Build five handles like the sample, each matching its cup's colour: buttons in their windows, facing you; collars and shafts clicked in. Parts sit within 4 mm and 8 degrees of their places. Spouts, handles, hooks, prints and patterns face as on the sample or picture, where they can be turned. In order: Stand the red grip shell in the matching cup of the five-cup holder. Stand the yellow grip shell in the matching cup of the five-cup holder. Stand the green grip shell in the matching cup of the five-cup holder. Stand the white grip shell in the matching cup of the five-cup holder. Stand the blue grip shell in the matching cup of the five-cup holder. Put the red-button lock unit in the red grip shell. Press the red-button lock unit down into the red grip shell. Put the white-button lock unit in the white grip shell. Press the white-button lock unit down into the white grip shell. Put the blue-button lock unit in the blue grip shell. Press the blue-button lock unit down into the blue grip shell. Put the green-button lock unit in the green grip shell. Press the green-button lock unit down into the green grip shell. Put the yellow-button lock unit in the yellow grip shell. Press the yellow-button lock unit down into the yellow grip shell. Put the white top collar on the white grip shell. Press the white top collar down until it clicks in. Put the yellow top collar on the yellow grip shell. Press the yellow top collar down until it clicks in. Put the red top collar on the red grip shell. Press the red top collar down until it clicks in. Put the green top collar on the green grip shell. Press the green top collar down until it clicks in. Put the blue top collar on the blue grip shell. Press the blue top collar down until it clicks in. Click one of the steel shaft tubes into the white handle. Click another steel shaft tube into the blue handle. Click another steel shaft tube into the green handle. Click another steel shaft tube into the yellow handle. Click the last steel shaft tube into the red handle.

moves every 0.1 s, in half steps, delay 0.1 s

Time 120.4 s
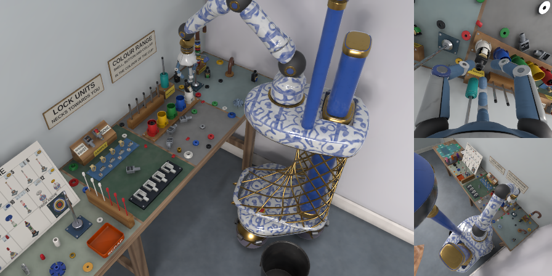C546 R477803645499600501433500425036t500474646i522512646m477513647e530687611

R492500508498500499500
R495498505
hold
hold
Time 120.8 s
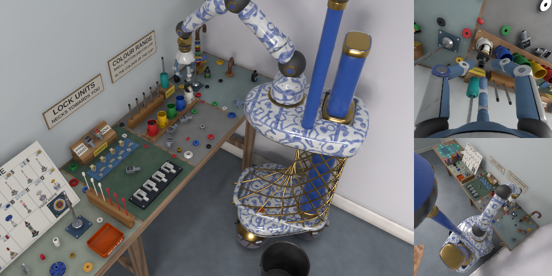C546 R476803647500600500433500425037t500473646i523513647m477513647e529689613

hold
hold
R498502500497500497500
R497504503491498490500
R493508506486498483500
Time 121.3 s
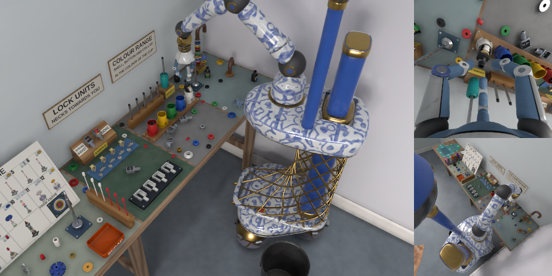C546 R476804647504600497434500425036t500473646i523513647m478513647e528691615

R490510509483500479500
R490512511480500478500
R492512508480500478500
R493508506485500481500
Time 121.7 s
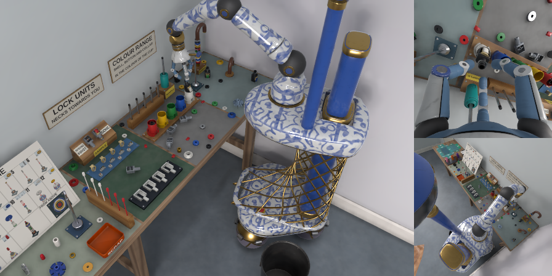C546 R474806649520597483434500425036t500473646i523513647m478513647e521704622

R495508503489500488500
R500512500494500493500
R505518497
R507522494
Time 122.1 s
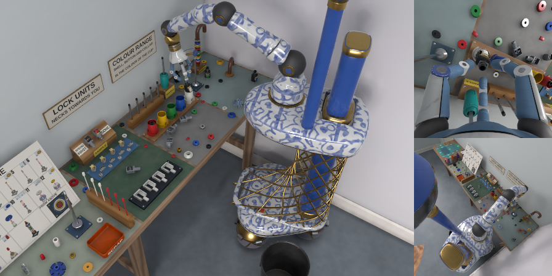C546 R474809649526594478434501425036t500473646i523513647m478513647e518710624

R507522494
R505518497
R503514497
R503508497
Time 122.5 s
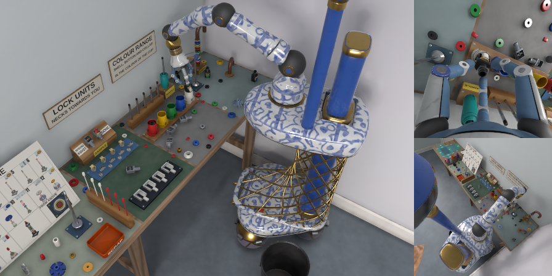C546 R475812648526594478434501425036t500473646i523513647m478513647e517711624

R502504500
R500502500
hold
hold
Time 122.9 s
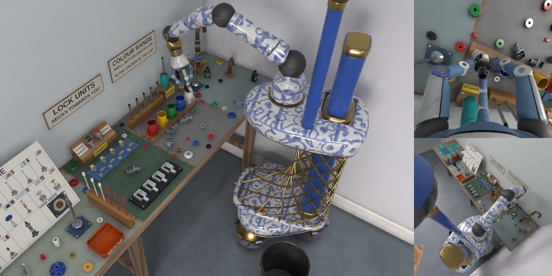C546 R475813647526594478434501425036t500473646i523513647m478513647e517711624

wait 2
Rt500505500i495497500m505497500
Rt500511500i490495500m509494500
Rt500512500i490494500m510494500
Rt500502499i496498498m504498498
Rt500506497i492495496m509495496
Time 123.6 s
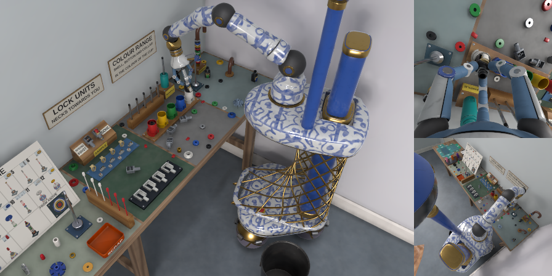C546 R475813647526594478434501425019t500483647i515509647m485509647e517711624

Rt500508496i488493494m512493494
R502500500500500502500
R502498500503500503500t500506498i493496497m510494495e500490490
R503498497503500505500t500505498i496497498m508496496
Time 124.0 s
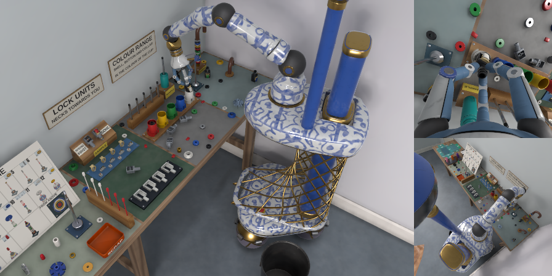C546 R475814647525595479434500425014t500484646i511507645m486508647e517710623

R503498497506500507500
R505498497509500510500m508495496
R507496494511500512500
R508496492512500514500i496496498m504498498
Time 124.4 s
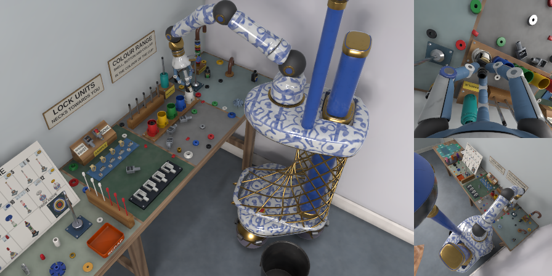C546 R476813647520597483434500425012t500485646i511507645m489507645e519706621

R507496494512500514500
R507498494512500514500
R507500494514500515500
R507500494512500514500t500506498i496495498m504498498
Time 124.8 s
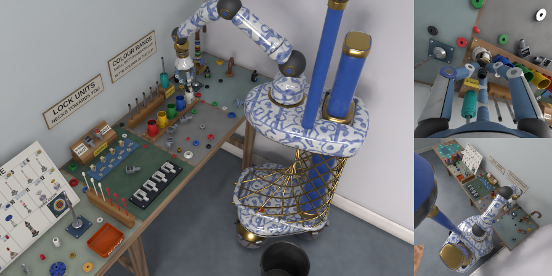C546 R477813646510599491434500425011t500485646i511507645m489506645e523698617

R507500496509500512500i496495498m505497498
R503500497508500508500t500507497i495494497m506497497
R501500498506500507500t500506497i496494497m504498498
R501500498
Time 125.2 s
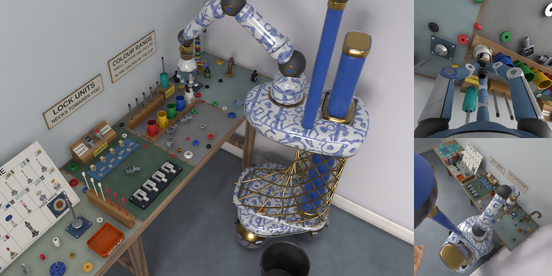C546 R478813645500600499434500425011t500485646i511507645m489506645e526692614

Rm503498498
Rt500505498i497494498m502498499
hold
hold
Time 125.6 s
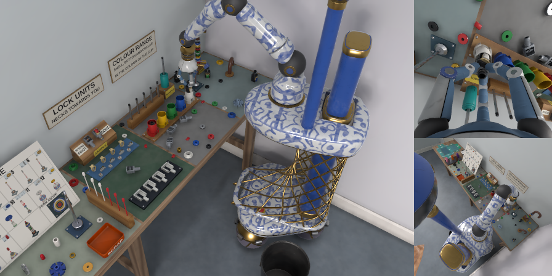C546 R478813645499600500434499425011t500485646i511506645m489507645e526692614

hold
R500500500502498500500
R498500500502492500500
R498500499500490500500
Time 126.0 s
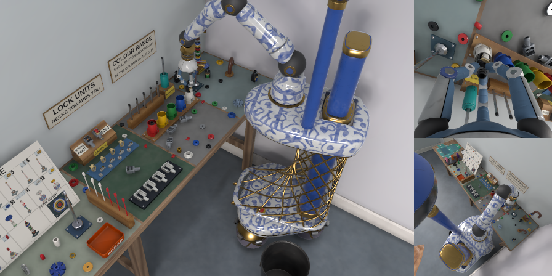C546 R478813645499600500434500424011t500484646i511506645m489506645e526692614

R500504500
R500508500t500506497i496494497m501499499
R500510500
R500510500
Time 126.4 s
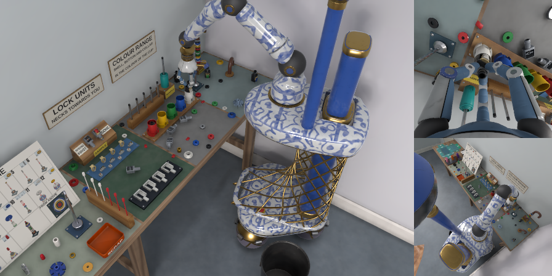C546 R478814645499600500438500422011t500485646i512506645m489506645e526693614

R502510500
R500508500
R500504500
hold
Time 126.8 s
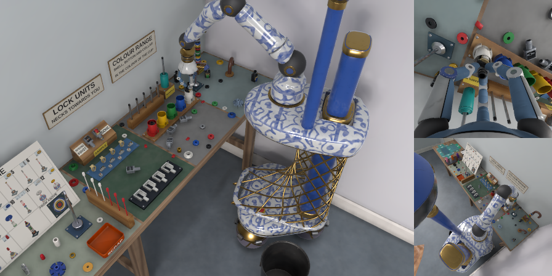C546 R478816645499600500438500422011t500485646i511506645m489507645e525694615

hold
hold
R500506500
R500514500
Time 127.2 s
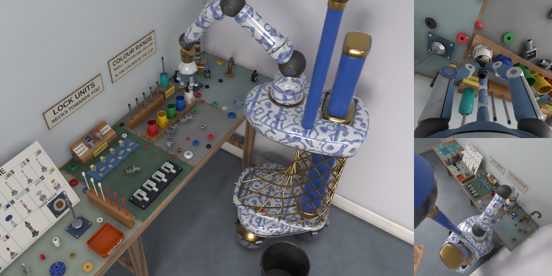C546 R478816645499600500438500422011t500485646i511506645m489507645e525694615

R500516500
R500514500
hold
hold
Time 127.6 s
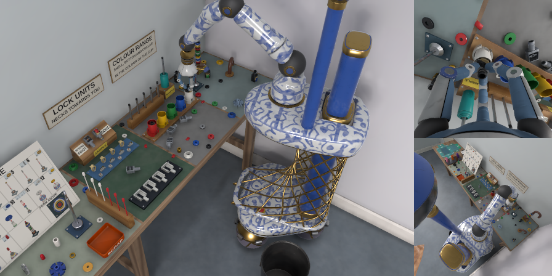C546 R478819645499600500438500422011t500485646i511506645m489507645e524696616

hold
Rt500503498i498497498m500499500
Rt500499500i499500500m501500500
Ri501500500m499501500
Rt500499500i502501500m498501500
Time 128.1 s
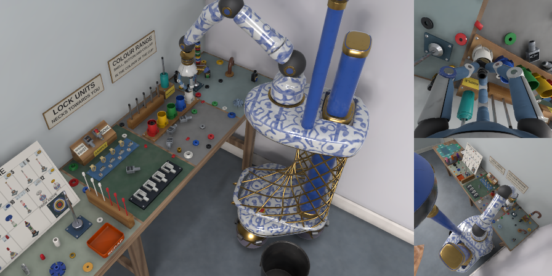C546 R478819645499600500438500422013t500483646i512507645m488507645e524696616

Rt500498500i503501500m497501500
Rt500497500i503501500m497502500
Rt500492501i510505501m492505501
Ri511506501m492505501
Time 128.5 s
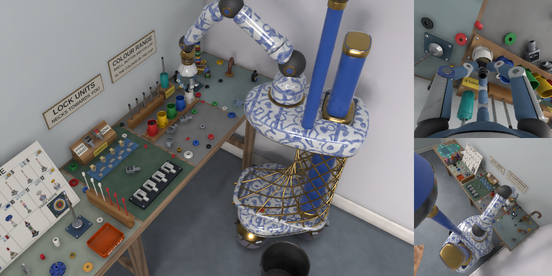C546 R478819645499600500438500422019t500481646i514508645m486508645e524696616

Rt500495500i508505501
Ri503502501m496502501
Rt500499500
Ri499500500
hold
R500498500
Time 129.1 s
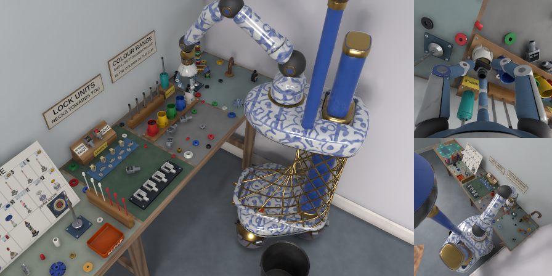C546 R478819645499600500438500422036t500474647i523513647m478513647e524696616

hold
R500496500
hold
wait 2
R500490500
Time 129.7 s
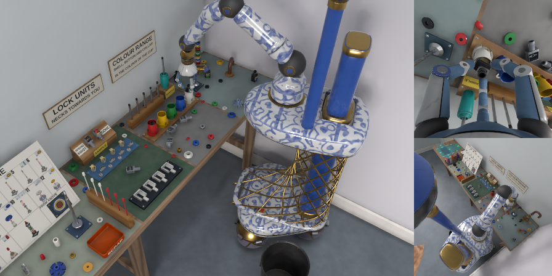C546 R478819645499600500438500422036t500474647i523513647m478513647e524695615

R500482500
R502476500
R500472500
R500472500
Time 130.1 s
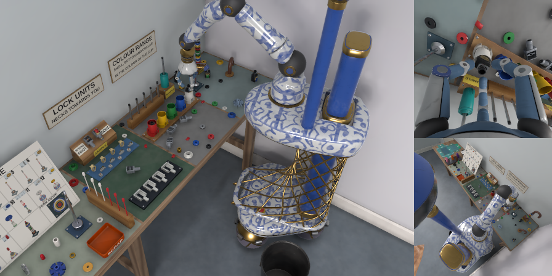C546 R478815645499600500438500422036t500474647i523513647m478513647e526693615

R500478502
R500488502
hold
hold
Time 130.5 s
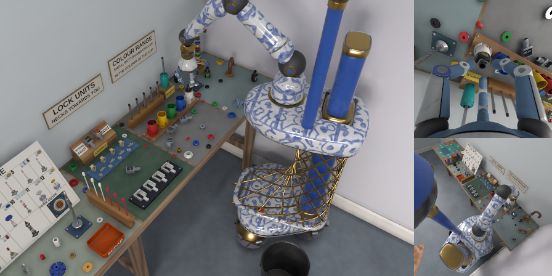C546 R478811645499600500438500422036t500474647i523513647m478513647e527691614

hold
Rt500505500i496498500m505497500
hold
Rt500505500i496498500m505497500
Rt500505500i496497500m505497500
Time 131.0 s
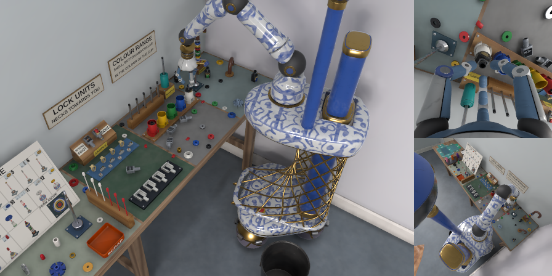C546 R478811645499600500438500422027t500479647i519511647m482511647e527691614

Rt500505500i496497500m505497500
Rt500505500i496497500m505497500
Rt500505500i495498500m505497499
Rt500505500i495498500m505497499
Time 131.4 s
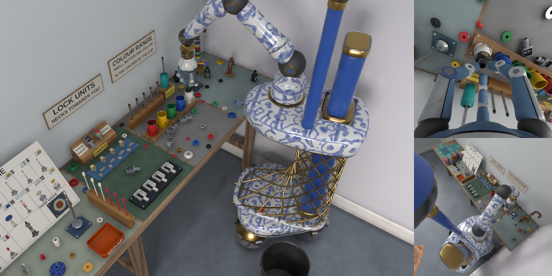C546 R478811645499600500438500422014t500485647i515508647m488507647e527691614

Rt500505500i495498500m505497500
Rt500505500i495497500
Rt500505500i495497500m504497500
Rt500505500i495497500m505497500
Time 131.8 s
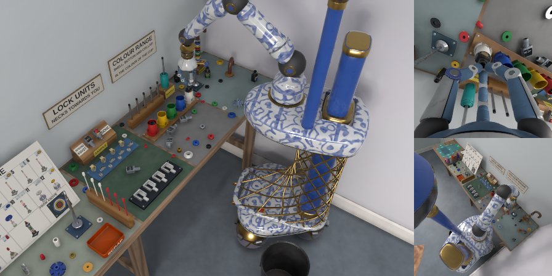C546 R478811645499600500438500422004t500491647i510506647m492505647e527691614

Rt500504500i495497500
Rt500503499i496498498m504497498
Rt500506497i493496496m507496496
hold
Rm507496496
R500502500
R500506500
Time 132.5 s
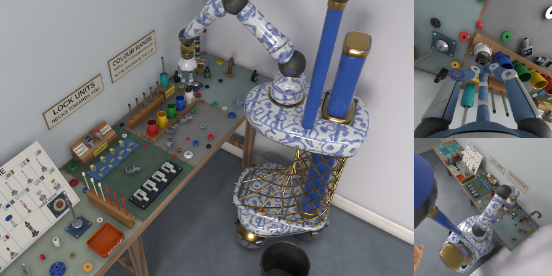C546 R478811645499600500438500422000t500493647i507504647m494504648e527691614

R500512500
R502516500
R502520500
R500522500i494496497
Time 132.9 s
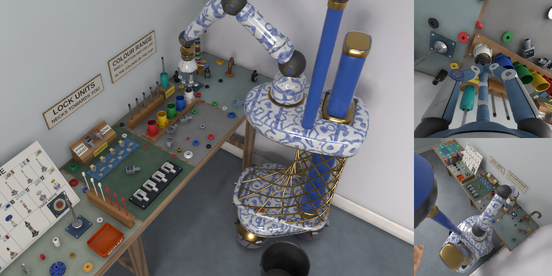C546 R478814645499600500438500422000t500493647i507504647m494504648e526692615

R498520500
R500520500
R502520500
R500518500
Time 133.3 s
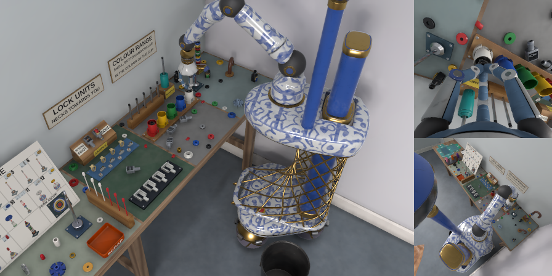C546 R478819645499600500438500422000t500493647i507504647m494504648e524695616

R500516500
R500514502
R502512501
hold
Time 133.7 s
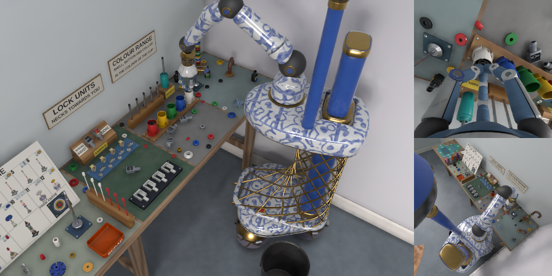C546 R478820645499600500438500422000t500494647i506504647m494504648e523696616

hold
R500502500t500503499i497497498m505497497
R500492500t500494499i505502499m497502498
R502486500t500486500i513507500m487507499
R507482502t500482500i515509500m484509500e506488492
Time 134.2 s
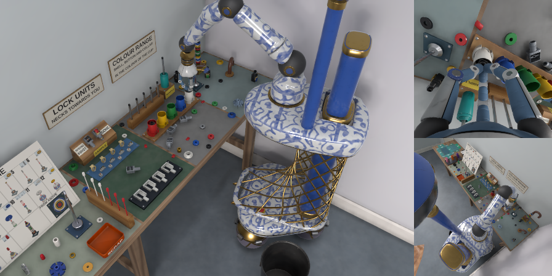C546 R478819645499600500438500422003t500490646i509505646m492505647e524696616

R526484514500502500500t500486500m487507500e514482499
R550486527500506500500m493504500
R573492538500510500500
R584496543500510500500
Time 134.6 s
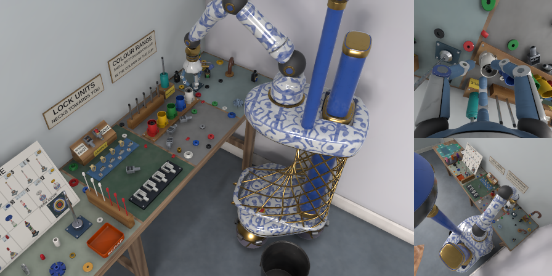C546 R486816649499600500435500424035t500474647i522513647m478513646e527692617

R589500544500510500500
R589502544500512498500
R587502547500512498500
R589502546500510498500
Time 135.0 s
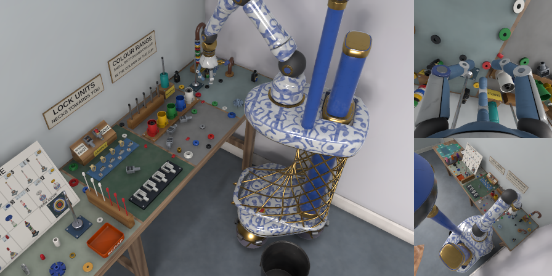C546 R505817658499600500429499429036t500474646i522513647m477513647e536687624

R589502544500510500500
R589504544500512500500
R589504544500512498500
R587502547501510498500
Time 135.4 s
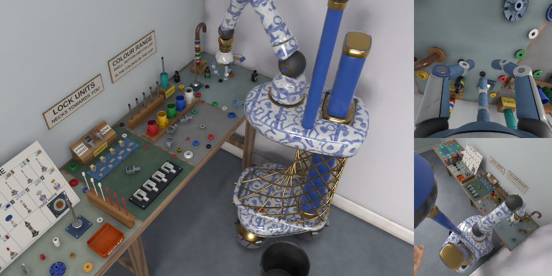C546 R524817668499600500424499436036t500474646i522513647m477513647e545685632

R589504544501510498500
R589504544500512500500e539502532
R589504544500512500500e539504532
R586506543500512498500e541506533
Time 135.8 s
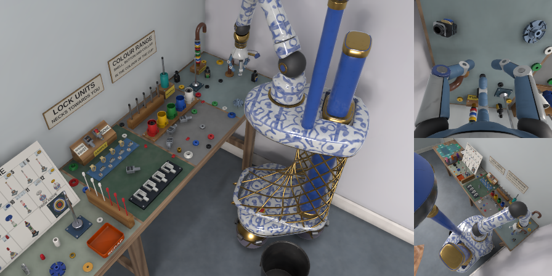C546 R544818678499600500418499442036t500474646i522513647m477513647e555684639

R580508541500510498500
R570508537502508500500
R554508528502506500500
R538508520500506498500
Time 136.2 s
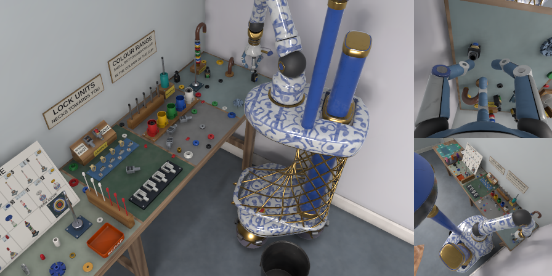C546 R560820686499600500415499448036t500474646i522513647m477513647e564686646

R519508510
R507506504
hold
R500500500
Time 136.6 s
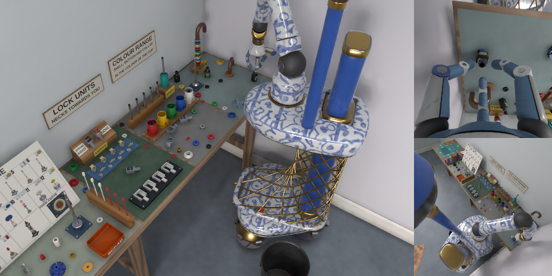C546 R564821688500600500414500450036t500474646i522513647m477513647e567687649

hold
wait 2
R500512502
R500526502500498500500
R499534502
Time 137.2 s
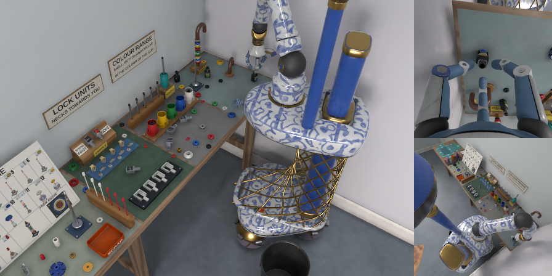C546 R564823688500600500414500449036t500474646i522513647m477513647e566688650

R500534500
R500528500
R500520500
R500510500
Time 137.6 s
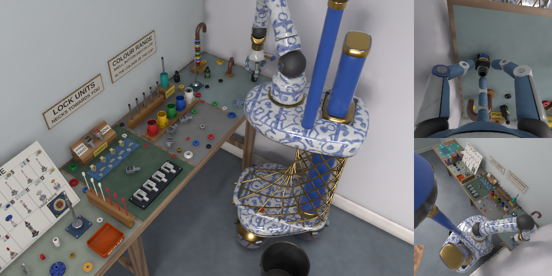C546 R564830688500600500414500449036t500474646i522513647m477513647e566694655

hold
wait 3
Rt500505500i495497500m505497500
Rt500511500i490494500m510494500
Rt500512500i490494500m510494500
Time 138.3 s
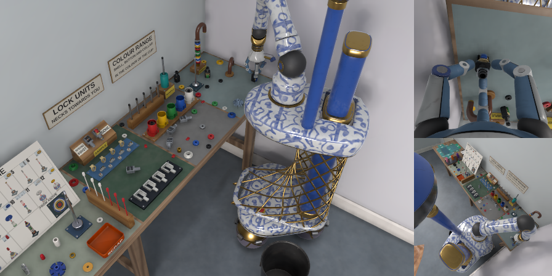C546 R564831688500600500414500449034t500475646i522513647m478513647e566694655

Rt500503499i495497498m504497498
Rt500501500i498499499m501499499
Rt500504498i494496497m506497497
Rt500508497i490494495m510495496
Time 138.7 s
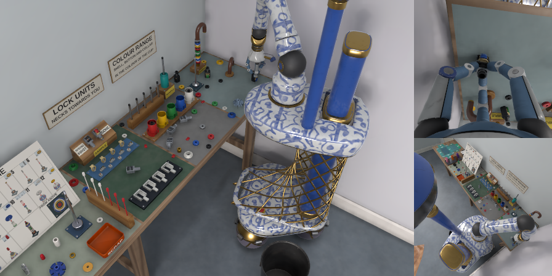C546 R564831688500600500414500449019t500482647i515509647m484508646e566694655

Rt500510496i487492494m513493494
R500498500
R500494500
R497480497i488492493
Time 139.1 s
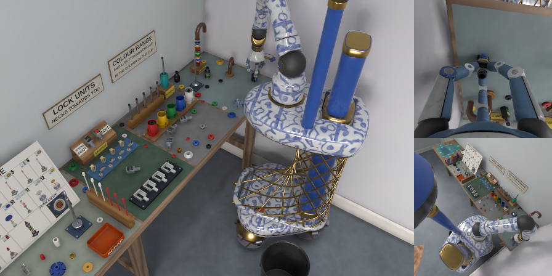C546 R564831688500600500414500449019t500483647i514509647m484508647e566694655

R492464492500498500500
R478456478
R461456456
R442462440500498500500
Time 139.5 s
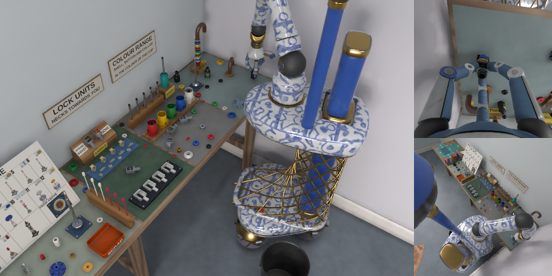C546 R562824686500600500415500448019t500483647i514509647m484508647e565689650

R434470431
R430476430500498500500
R425480429498496500500e457480442
R424484430
